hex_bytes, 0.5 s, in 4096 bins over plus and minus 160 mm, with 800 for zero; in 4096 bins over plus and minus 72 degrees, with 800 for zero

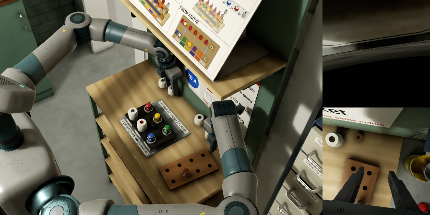R 196 1111 702, 7 100 5, 55 0 -84, 56. L 39 1170 1076, 13 99 8, 54 0 -84, 37. Base. Camera 1202, -1 77 64, 100 1 0

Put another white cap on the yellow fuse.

8008008008008008008F783B8026B6800800800C97800800800
